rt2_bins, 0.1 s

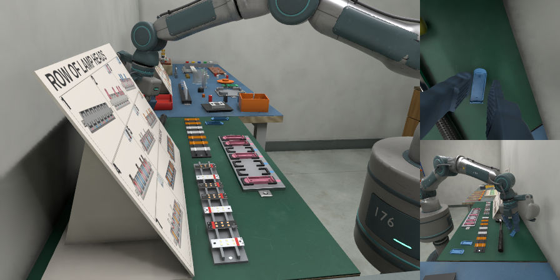R 638 -528 33, 23 -11 -97, 53 -82 22, 27. Base. Camera 783 357 310, -39 -85 -35, -91 40 2

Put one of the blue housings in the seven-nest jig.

0 127 128 124 129 127 136 178 128 128 128
